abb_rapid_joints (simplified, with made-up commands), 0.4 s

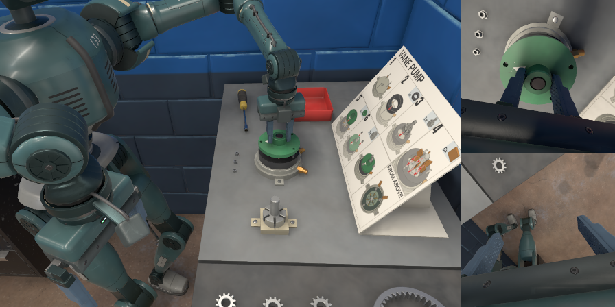R joints -25 128 31 116 -59 76 -139, 386 -287 245, 0 0 -100, 0 -100 0, 110. L joints 104 44 -116 97 99 -72 -14, 484 227 97, 0 -1 -100, 89 46 0, 37. Torso joints 428. Base. Camera 639 -440 636, -31 69 -66, 93 37 -6
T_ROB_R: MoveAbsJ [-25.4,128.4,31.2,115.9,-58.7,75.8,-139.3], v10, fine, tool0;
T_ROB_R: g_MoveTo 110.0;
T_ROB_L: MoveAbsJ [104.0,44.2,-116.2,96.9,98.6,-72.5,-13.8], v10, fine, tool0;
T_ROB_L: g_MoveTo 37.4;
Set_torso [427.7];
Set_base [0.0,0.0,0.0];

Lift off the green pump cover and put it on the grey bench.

T_ROB_R: MoveAbsJ [-25.4,128.3,31.1,116.0,-58.8,75.7,-139.3], v10, fine, tool0;
T_ROB_L: MoveAbsJ [108.2,44.7,-114.2,97.9,101.6,-77.1,-13.7], v150, fine, tool0;
T_ROB_L: g_MoveTo 0.0;
